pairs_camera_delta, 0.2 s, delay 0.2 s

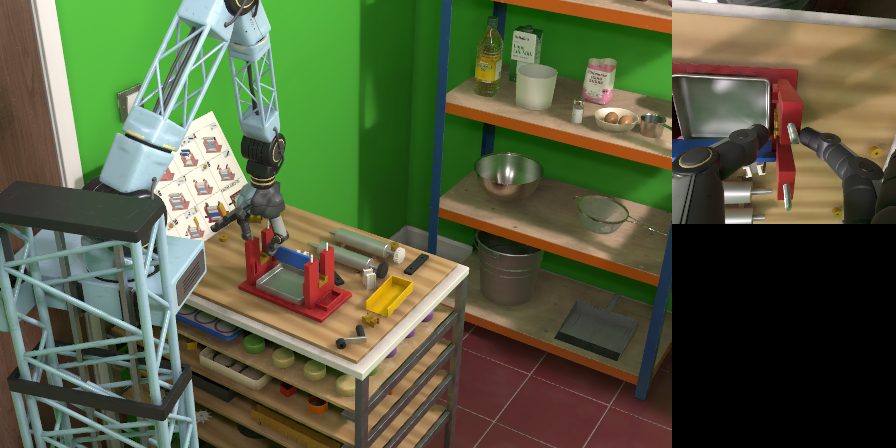R -187 50 2315, -6 84 54, -83 -35 44, 32, tips 0 -29 176, 30 124 157, 0 27 178, -30 124 157. Base. Camera 1347, 0 -86 -51

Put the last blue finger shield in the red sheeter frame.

position x=+0 y=-49 z=-29 rotation rx=-0.1 ry=+0.0 rz=+0.1 grip=-1 thumb thumb_x=+0 thumb_y=+0 thumb_z=+0 index index_x=+0 index_y=+0 index_z=+0 middle middle_x=+0 middle_y=+0 middle_z=+0 ring ring_x=+0 ring_y=-1 ring_z=+1 | base forward=+0 left=+0 turn_left=+0.0
